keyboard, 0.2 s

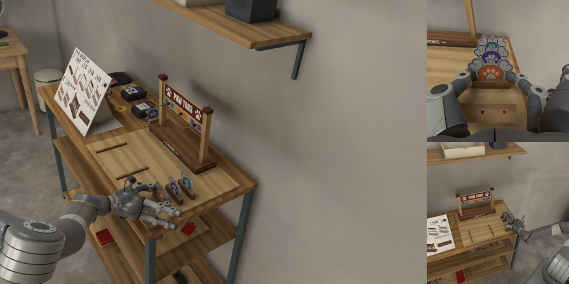R -98 878 903, 78 29 56, 58 -1 -81, 64, tips 0 -60 175, 30 126 155, 0 27 178, -30 122 159. Base. Camera 937, 6 57 82, 99 -10 0

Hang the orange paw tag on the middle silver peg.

> a1 r6 s1 x15
